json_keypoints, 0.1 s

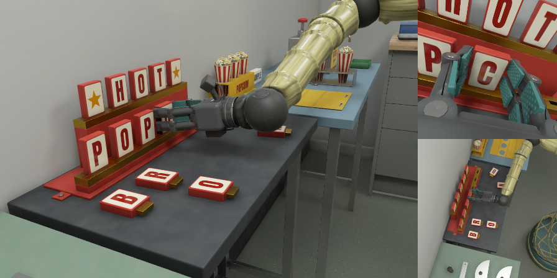R 828 208 74, 97 19 -16, 19 -98 0, 54. Camera 254 782 320, 59 -73 -35, -78 -62 -2
{"arm": {"points": [712.1, 185.3, 93.2, 821.3, 244.1, 73.6, 835.3, 171.3, 73.6]}}

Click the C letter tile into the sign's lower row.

{"arm": {"points": [711.7, 184.9, 94.8, 820.4, 246.6, 74.6, 835.5, 168.0, 74.6]}}
